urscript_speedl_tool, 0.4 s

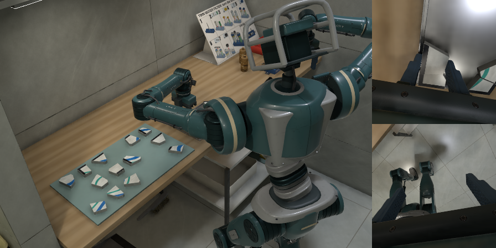R 415 768 1378, 0 100 0, 93 0 37, 110. L -63 1004 1424, 0 100 0, 71 0 -70, 43. Base. Camera 1033, -3 59 81, 100 6 0

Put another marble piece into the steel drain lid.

speedl(in_tool([0.000, 0.000, 0.000, 0.00, 0.00, 0.00]), a=5) # right
rq_move(0) # right
speedl(in_tool([-0.003, -0.001, 0.011, 0.00, 0.00, 0.00]), a=5) # left
rq_move(170) # left
set_base([0.000, 0.000, 0.000])
